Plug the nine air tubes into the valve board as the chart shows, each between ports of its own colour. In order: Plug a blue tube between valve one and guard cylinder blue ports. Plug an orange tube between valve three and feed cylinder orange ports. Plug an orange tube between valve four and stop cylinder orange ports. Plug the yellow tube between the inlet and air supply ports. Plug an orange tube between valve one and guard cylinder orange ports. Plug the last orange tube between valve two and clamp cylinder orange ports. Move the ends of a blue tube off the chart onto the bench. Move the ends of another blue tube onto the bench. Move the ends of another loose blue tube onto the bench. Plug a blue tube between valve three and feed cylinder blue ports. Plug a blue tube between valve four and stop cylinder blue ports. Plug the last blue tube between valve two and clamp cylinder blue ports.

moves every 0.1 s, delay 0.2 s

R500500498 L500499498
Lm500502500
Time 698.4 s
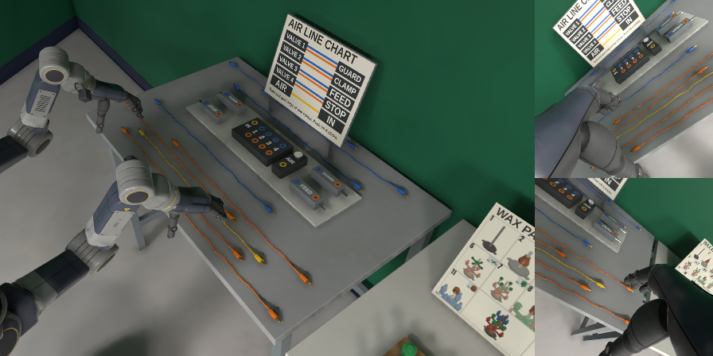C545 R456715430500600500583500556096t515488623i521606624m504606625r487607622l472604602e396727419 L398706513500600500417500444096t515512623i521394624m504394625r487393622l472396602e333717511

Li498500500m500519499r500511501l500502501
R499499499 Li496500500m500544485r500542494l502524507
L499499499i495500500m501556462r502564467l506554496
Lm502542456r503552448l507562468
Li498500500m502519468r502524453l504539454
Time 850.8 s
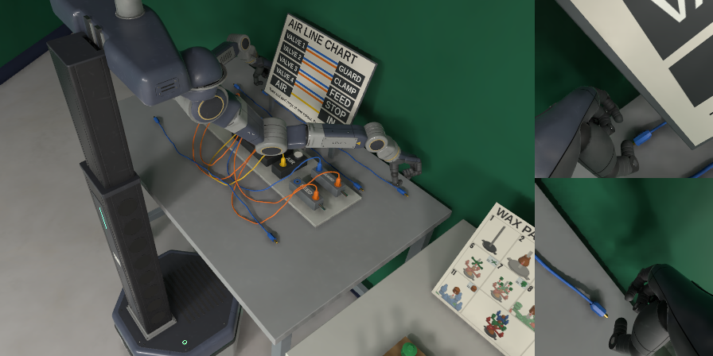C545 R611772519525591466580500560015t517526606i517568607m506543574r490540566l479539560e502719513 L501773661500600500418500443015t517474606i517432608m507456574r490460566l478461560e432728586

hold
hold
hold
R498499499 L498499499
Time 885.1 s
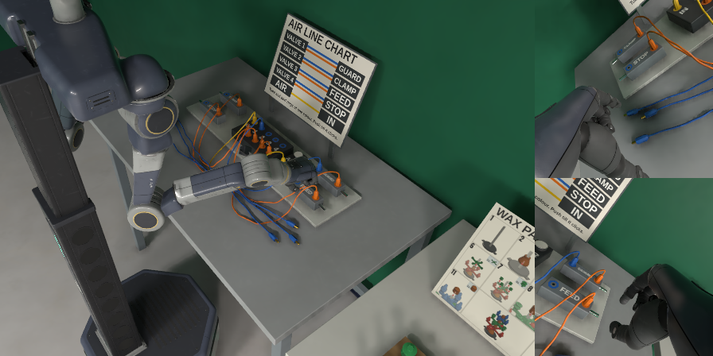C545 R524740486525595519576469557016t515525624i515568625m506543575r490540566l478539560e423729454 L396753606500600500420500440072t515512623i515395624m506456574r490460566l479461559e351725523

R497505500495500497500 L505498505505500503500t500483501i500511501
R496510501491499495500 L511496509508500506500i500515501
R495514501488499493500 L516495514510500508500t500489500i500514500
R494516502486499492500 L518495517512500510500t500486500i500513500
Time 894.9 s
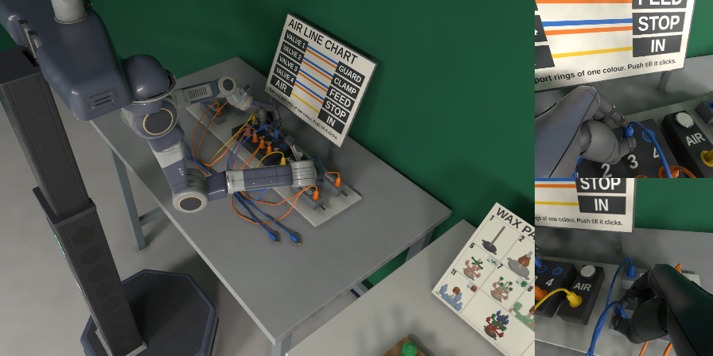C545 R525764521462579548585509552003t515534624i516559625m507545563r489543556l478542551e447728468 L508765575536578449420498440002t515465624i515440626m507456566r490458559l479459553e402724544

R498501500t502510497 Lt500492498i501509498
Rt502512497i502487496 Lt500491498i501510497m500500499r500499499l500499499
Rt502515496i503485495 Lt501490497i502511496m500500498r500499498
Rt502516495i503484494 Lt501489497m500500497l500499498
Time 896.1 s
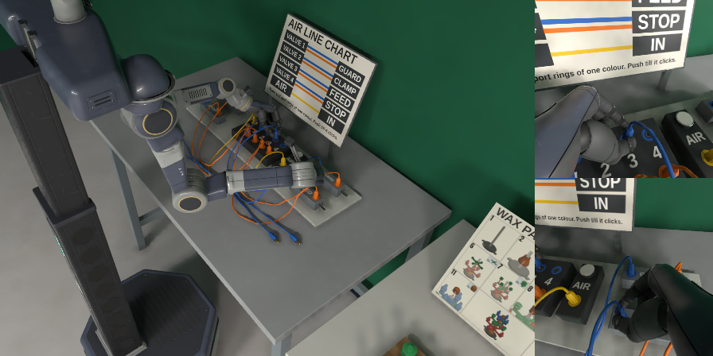C545 R525765521462579548585509552002t515536624i516559626m507545563r489543556l478542551e447728468 L508766575537578449420499440002t515465624i516441626m507456564r490458558l479459552e402724544

R498507500 L499508500t503471487i505528486
R498509500 L498509499m500500499
R498511500 L498510499i505528487l500499500
R499512499 L498512499
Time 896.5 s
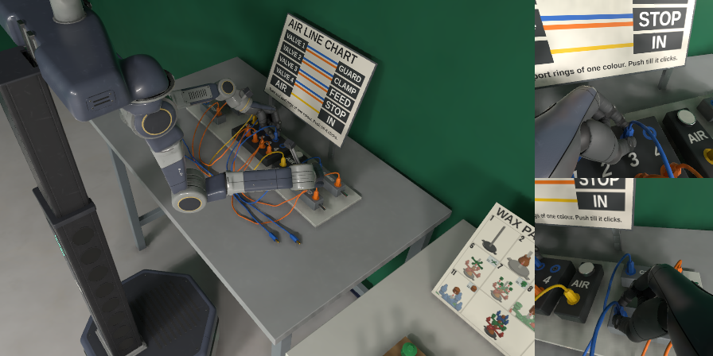C545 R525767521462579548585509552002t515536624i517559626m507545563r489543556l478542551e447728468 L508767575537578449420499440001t516464624i516441625m507455564r490457556l479459551e402723544

R499510500 L498512499
hold
R498507500 L499506499
R498504500 L499504499
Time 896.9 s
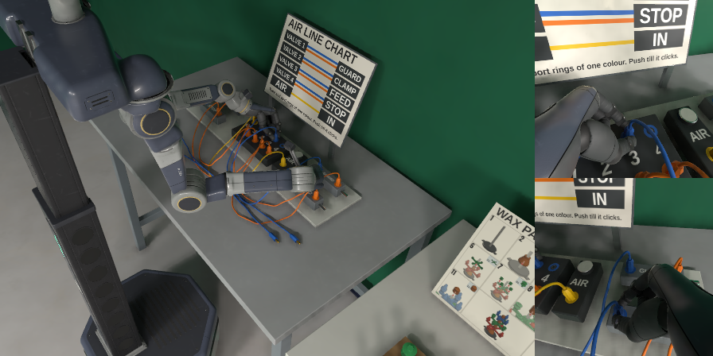C545 R525768520463579549585508552002t516536624i518559626m507545563r489543556l478542551e447728468 L508768575538578449420500440001t516464624i516441626m507455563r490457556l478458551e402723544

R498501500 L499500499
R499498501 L499497499
hold
Lt502475490i504526489
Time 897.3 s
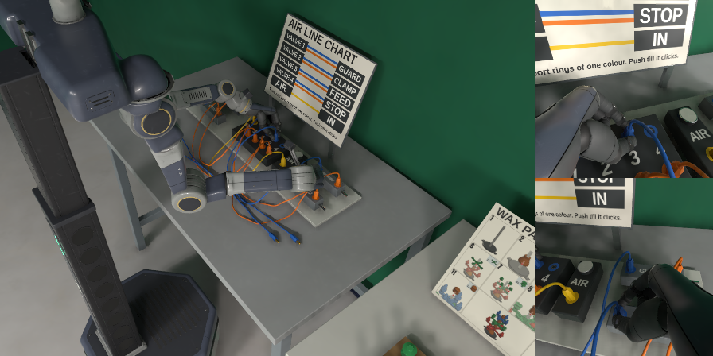C545 R525768521462579548585509552002t515536624i518559626m507545563r489543556l478542551e447729468 L508768575537578449420499440001t516464624i516441626m507455563r490457556l478458551e402724544

Lt501483494i502518493l500500499
Lt501487496i502515495
Rt504528488i504472487
Rt503520492i502480491m500499502r500499501l500499501 Lt501492497i502509496m499500502r500501502l500501501
Rt502503498i500497498m500499504r500499504l501497503 Lt500502499i500499499m499501507r500501504l501502505
Rt501491500i499508500m500497508r501496507l501498507 Lt500509500i499492499m500501506r500503507l501502506
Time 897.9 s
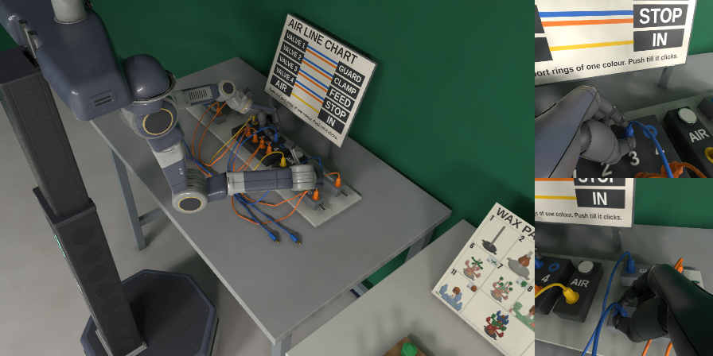C545 R525767521462579548585509552002t514535624i516559625m507545563r489543556l478542551e447728468 L508768575537578449420498440002t515465624i516440626m507455563r490457556l478458551e402724544

R499499499t501490500i499510500m500499508r500498508 L499498500t500510500i499492500m500501508r500502508l501502507
Rt501490500i499511500l500500504 Lt500509500i499492500
Rt501495500i500505500m499501503l500500502 Lt500504500i500497500m500501504
Rt500499500i500501500m499500502 Lt500501500m500500502l500500501
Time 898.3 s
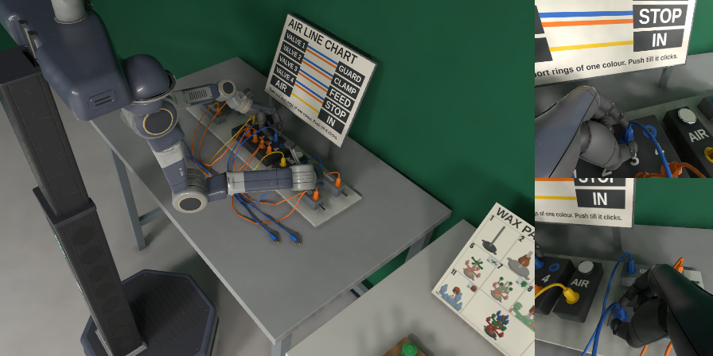C545 R525767521462579548585509552012t515527624i515566625m507543572r490540564l479539558e447728468 L508768575536578449420498440013t515473624i515433625m507456571r490460564l479461558e402724544

R499499500r500500501 L499499500
R499495500498500499500m500500501 L498493501502500501500
R500490499496499497500i500499500 L497485502504500503500
R500482498493499494500 L495476503506500505500
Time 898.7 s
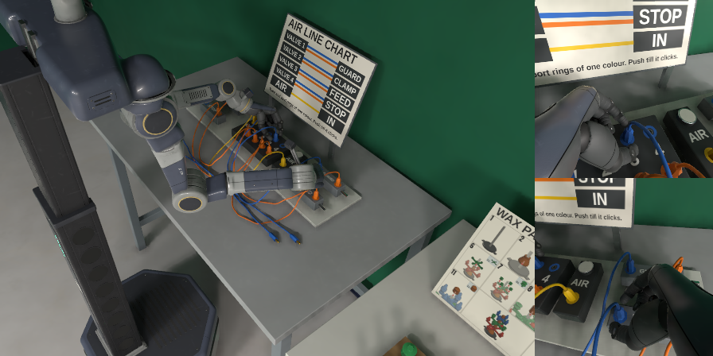C545 R525767521462580547585509552017t515525624i515569625m506543574r490540566l478539559e447728468 L508766575536579450420499440016t515475624i515431625m506457574r490460566l479461559e402724544

R501475497489499491500 L493468505509500507500e506498495
R501472496487499490500 L485467507511500509500e504498495
R500473494487499490500 L477471509512500510500
R498476490487498490500 L468478510513500510500
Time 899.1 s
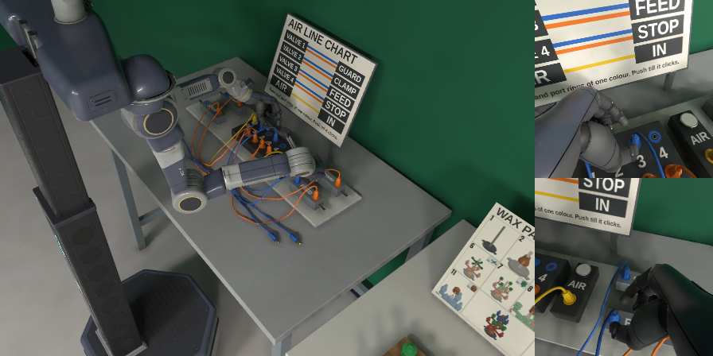C545 R526759519470589535585508552016t515525624i515569625m506543574r490540566l478539559e447729468 L505756577530586459420499440016t515475624i515431625m506457574r490460566l479461559e402723543

R497481485487498490500 L461484512514501511500
R495485482487498490500 L458491512514501512500
R493489482487498490500 L457496512514500511500
R490493483487498490500 L456499512514501511500
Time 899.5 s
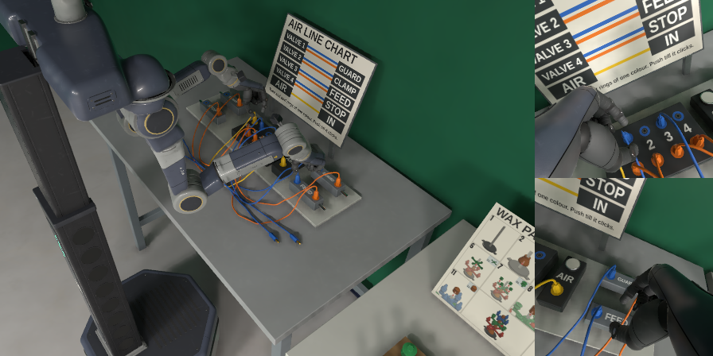C545 R526749512486598513585505553016t515525624i515569625m506543574r490540566l478539559e445729467 L488747584513597481420499439016t515475624i515431625m506457574r490460566l479461559e397726542

R487498484486498490500 L455501513514501512500
R486500485486499490500 L455502513514500512500
R485501485487499490500 L456502512514500512500
R488502482487498489500 L456502512514500512500
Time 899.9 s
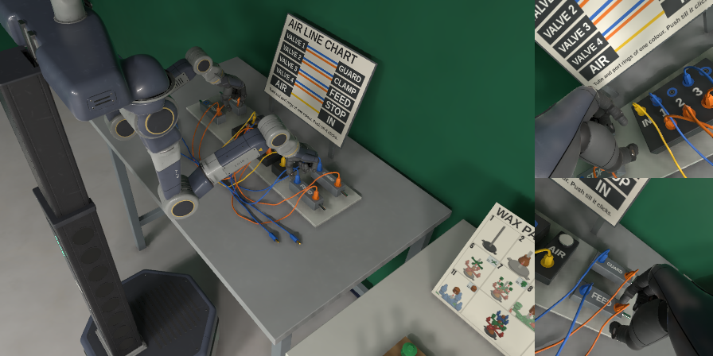C545 R522748505499600495584504554016t515525624i515569625m506543574r490540566l478539559e440730464 L471747590499600500420500440016t515475624i515431625m506457574r490460566l479461559e389728541

R491502478487498489500 L456502512514501511500
R495502473487499490500 L457502512514501511500
R498502469487499490500 L457502513514500511500
R500504468487498490500 L457503512514500511500
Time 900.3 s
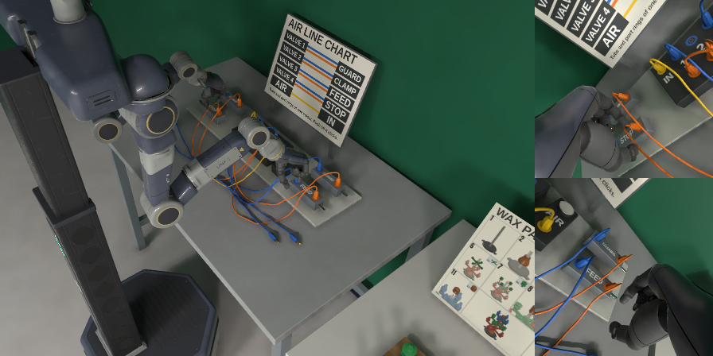C545 R518748495515596475583501555016t515525624i515569625m506543574r490540566l478539559e431730457 L451748597483596522420500440016t515475624i515431625m506457574r490460566l479461559e376730541

R500507469487499490500 L456503512514500512500
R500512474487499490500 L457504512514500512500
R499519481486499489500 L460507511514500511500
R497526487486499489500 L467517509513500510500
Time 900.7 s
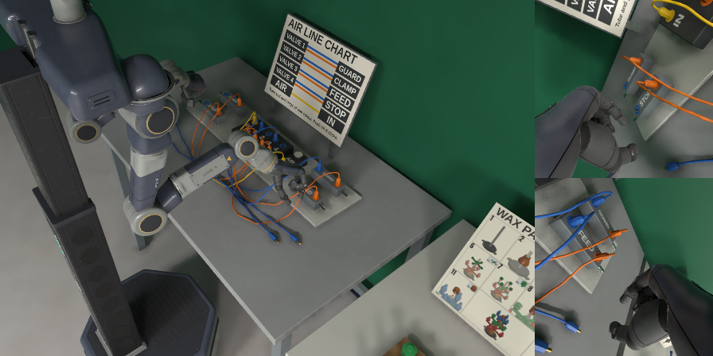C545 R519751480531584455582501557016t515525624i515569625m506543574r490540566l478539559e419728448 L429749605466583545420499440016t515475624i515431625m506457574r490460566l479461559e356729540

R497529491487498490500 L474527507513500510500e472492504
R497529493488498490500 L481535505513500510500e481494506
R497527493488499491500 L486538504511500509500e491496505
R498520494491499493500 L491531502508500506500
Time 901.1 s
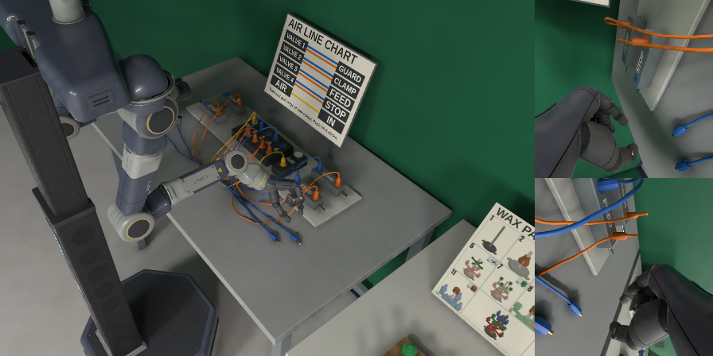C545 R518763475543567440581500558016t515525624i515569625m506543574r490540566l478539559e414726442 L416760609455566560420500440016t515475624i515431625m506457574r490460566l479461559e344725541

R499513497495499495500 L495520500505500504500
R499506498 L497510499
R499501499499500499500 L498502500501500500500
L499500500
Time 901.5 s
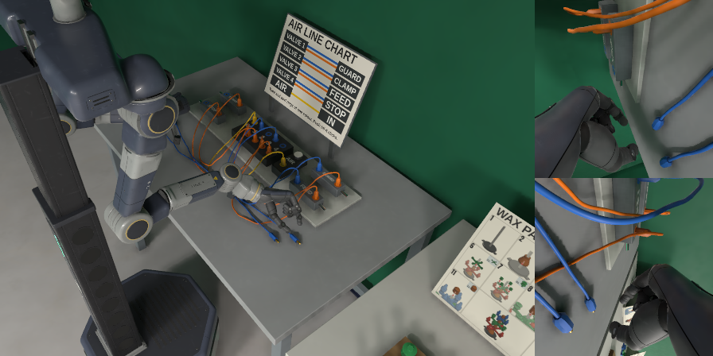C545 R518769473549558434581500559016t515525624i515569625m506543574r490540566l478539559e414725441 L414769610450557565420500440016t515475624i515431625m506457574r490460566l479461559e343725542

hold
R500500499
R500506499 L500505499500503500500
R500513499500499501500 L500512498500506500500
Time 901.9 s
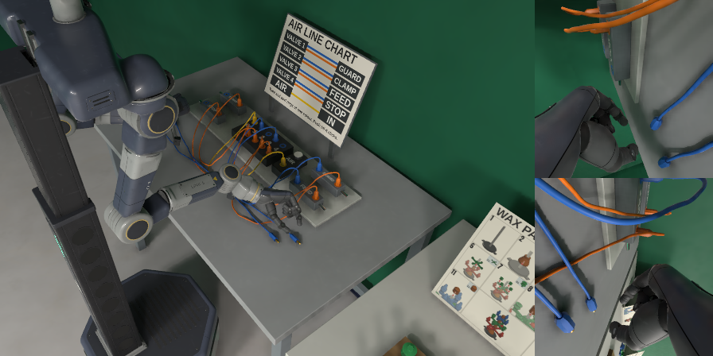C545 R518769473549557434581500559016t515525624i515569625m506543574r490540566l478539559e414725441 L414769610451557566420500440016t515475624i515431625m506457574r490460566l479461559e343725542

R500518499 L500518498500509500500
R500521499 L500521499500510500500
R500519499500499500500 L499519499500508500500
R500515500 L500514499499506500500
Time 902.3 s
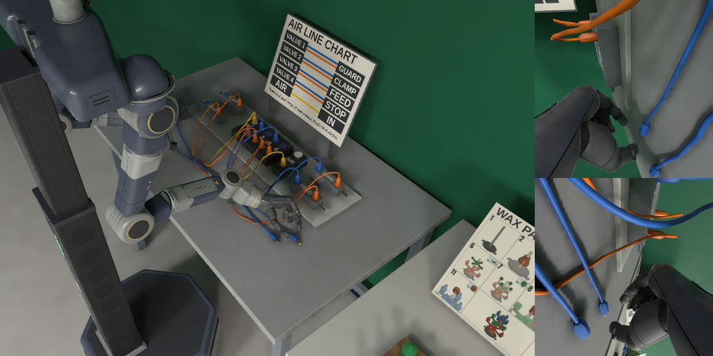C545 R518777473549558434580500560016t515525624i515569625m506543574r490540566l478539559e415726442 L414777610459557571413500450016t515475624i515431625m506457574r490460566l479461559e340724543

R499509500 L500509499
R499505499 L499506499
hold
R499502499
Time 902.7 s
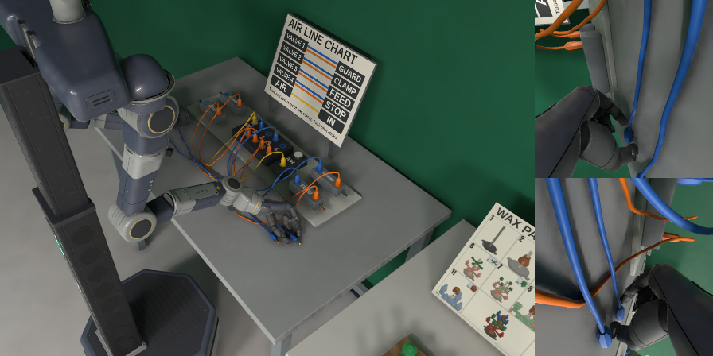C545 R519781473550557435580500561016t514525624i515569625m506543574r490540566l478539559e416726443 L415781610462557573411499455016t515475624i515431625m506457574r490460566l479461559e339723543

Rt501505499i501495499m500500499r500500499 Lt501497500i501502500
Rt501509498i501491498m500500497r500500497l501500497 L500500499500500500500t501492499i501507499m500500498r500500498l500500499
Rt502514497i502486497 Lt502486497i502513497m500500497r500500497l500500497
Rt503523492i504476491m500500497r500500497 Lt503475492i504525492m500500497
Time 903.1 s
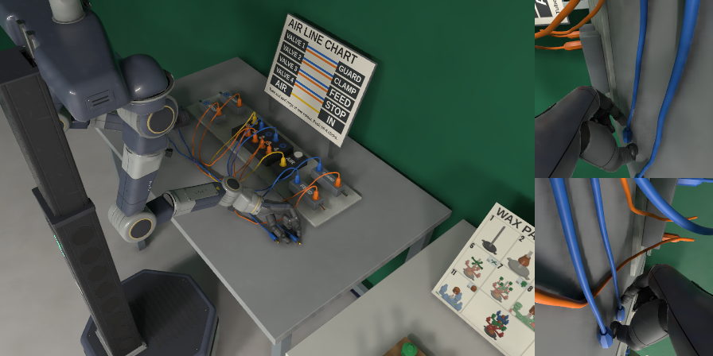C545 R519781473550557435579500561014t514527624i515568625m506543574r490540566l478539559e416726443 L415781610463557573411500455015t515474624i515431625m506457574r490460566l479461559e339723543

Rt504530487i506468485m500500497r500500497l500500498 Lt504467485i506533484m500500497r500500497
Rt504528487i506470485m500500497l500500498 Lm500500497r500500497l501499498
Ri506470485m500500497r500500497l501501498 Lt503471486i505530484m500500497l501499498
Rt504528486i506469484m500500497r500501497l501501498 Lt504471486i506531485m500500497r500500497l501499498
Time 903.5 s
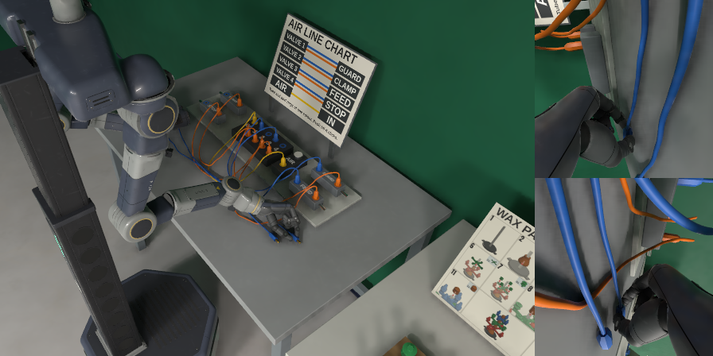C545 R519781473550557435579500561000t515537622i516560623m506543569r490540562l479539556e416726443 L415781610463557573411500455000t515463622i516440623m507457570r490460562l479461556e339723543

Rt504529486m500500497l500501498 Li506531484m500500497l500500498
Rm500500497r500501497l500500498 Lm500500497r500499497l500500498
hold
Rm500501498r500501498l500501498 Lt505470485m500500497l500499498
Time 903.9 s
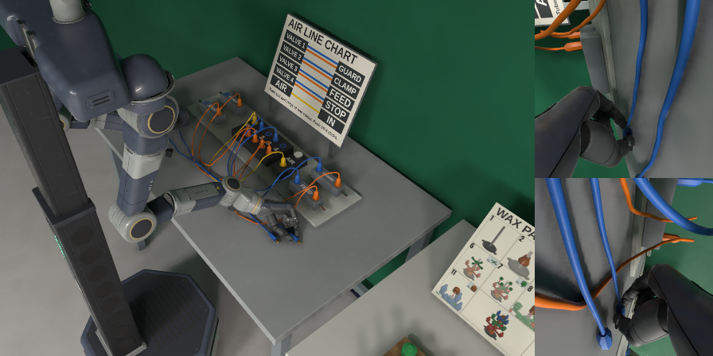C545 R519781473550557435579500561000t515537622i516560624m506543566r490540559l479541553e416726443 L415781610463557573411500455000t515463622i516440624m507456566r491460559l479460554e339723543

hold
R499501498 Lm500499498r499499499
R498495500502501501500m500501499r500502499 L500496500498500499500
R497486502504501502500 L501490500495499497500
R497472505507502504500t503526488i505471486 L502481500492499495500t503477490i504524489m500499499r500499499l500499499
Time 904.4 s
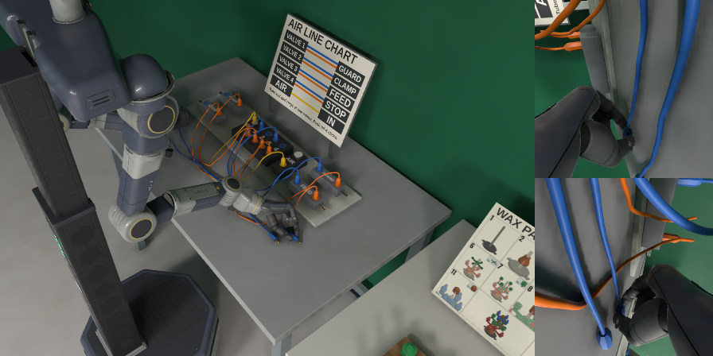C545 R519781473550557435579500561000t515537622i516560624m506544563r490541556l478542551e416726443 L415781610463557573411500455000t515463622i516440624m507456563r490459557l479459551e339723543

R496461508510503505500t502519492i503478491m500501499 L502474501489500493500t502484494i503517493
R496457511512504505500t501511496i502486495r499501499l500501499 L503471501487499492500t502490497i501512496r500499499
R496456515513504505500t501512496i500485495l500501500 L504469501486499492500r500499499
R497458521514504506500t503516494i498482492 L505469501486499492500e500501501
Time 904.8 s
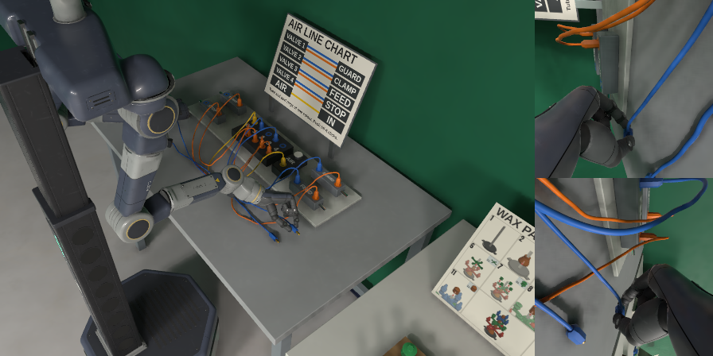C545 R517768477544568441582497557001t515537622i520560624m506545562r490543556l478542551e414726442 L416773610467570563411500454001t515464623i517440624m507455562r490458556l478458551e336722541

R499461525515504507500t504516494i501483493 L504471502486499491500t502486495i502513495m500500501r500499500
R499465529515504507500t504513496i502488496 L504473504486499491500t502487496i502512496
R499470533515505507500t503512496 L504475507486499492500t502485495i502513495
R499478537516505507500m500499501 L505477508486500492500t502482494i503517494
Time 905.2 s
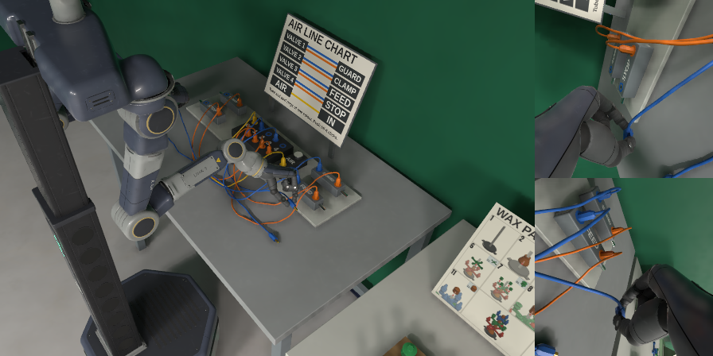C545 R516753485535582454585493552002t515535623i516559624m506546562r489544555l478543550e418728446 L418762610475584548412501453002t515465623i516440624m507455562r490457555l478458550e337722542

R499487540516505507500t502514495i503486495r500500501 L505477508486500491500t503478491i504521491
R499494543516505507500 L504478509486499492500t503475489i504524489
R499497545516505507500 L504479510486499492500t504472487i505528486
R499498544516505507500 L504483511486499492500t505469485i504531484
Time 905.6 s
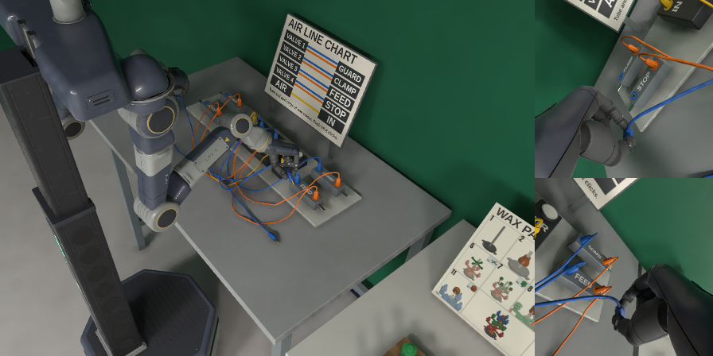C545 R516743503524593473589490544002t516535623i516560624m507545562r489544555l478543550e430730455 L421752613486595528413501452002t515464623i516440624m507455563r490457556l478458550e349727540

R498498544517504507500t502516495i502483494l501499500 L504487514486499492500t506468484i503533482e584496508
R498498545517504507500t502514496i501485495 L505491519486499492500
R498498545516505506500t502516495i501484494 L506494524487499492500i507531483
R498499545516505506500 L507497525487500492500t507468484i506530484
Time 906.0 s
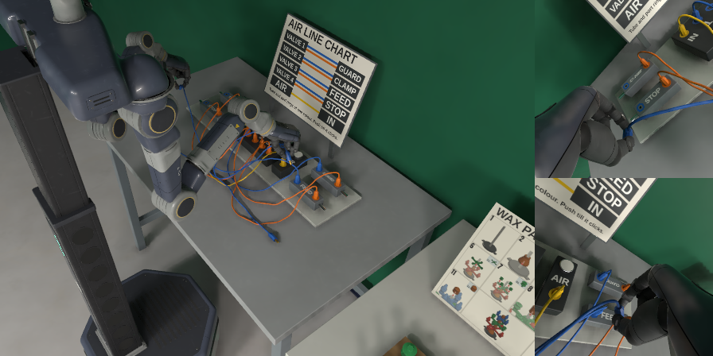C545 R515743524512599496593490534002t516535623i517560625m507545563r490544556l478542551e439730463 L424745617498600506413501450001t514464623i516441624m507455563r490457556l478458550e383729539

R498499544517504507500 L507498525486500492500t506472486i505527486
R497499543517504507500t502520492i503481492 L509498522486499491500t505479491i504520491m500500499
R497502541516505506500t503523490i504478490 L511498519487499492500t504482493i503518493
R498510533516505506500t503526488i505475488 L512499516487499492500t504483494i502517494
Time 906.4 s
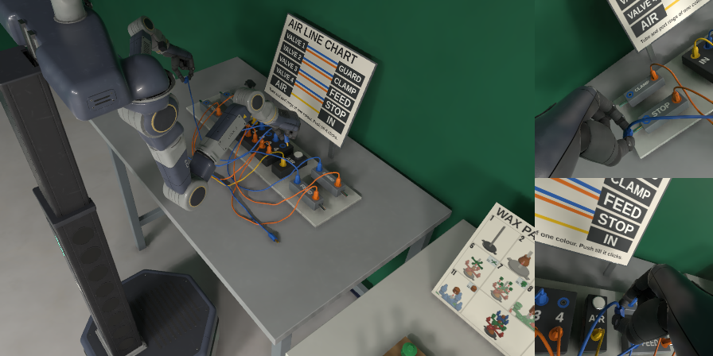C545 R515742545503598521596492525002t516535623i516559625m507545563r490544556l478542551e445728470 L428743628510598484414501449001t515464623i516441624m507455563r490457556l478458550e405721555

R499519524516504506500t504529486i505472486 L513500514487499492500t503488496i500512496
R499528513514504506500t504531484i503468483 L512502512487499492500
R500532506513504505500t505531485i505469484 L509505509488499493500t502488496i502512496m500500501
R500527502510503504500t505530485i505470484 L505507505492499494500t502484494i503515494
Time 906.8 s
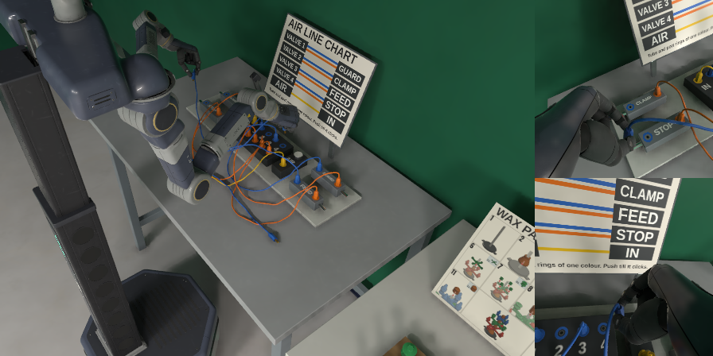C545 R514747562496590543598496517001t515536623i517559625m507545563r490544556l478542551e447728474 L434743635522591464414500448002t516464623i516440625m507455562r490457556l478458550e411713569

R499518500506502502500t505529486i505470485 L502506502495499496500t501486495i502514495
R500508498503501501500t505526488i504474487 Li502513495
R500502498t504518493i503481492m500501499r500500499
Rt503510497i501489496l500501499 Lt502486495i502514495
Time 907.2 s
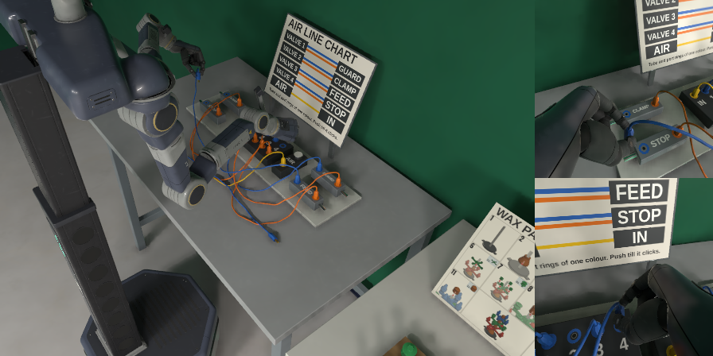C545 R514758565493582556599500512001t515536623i516559625m507545563r490544556l478542551e444729470 L437745638530582451415500448002t516465623i517440625m507455562r490457556l478458550e410709576

hold
hold
Rm500499501l500500501
R500499498t502513495
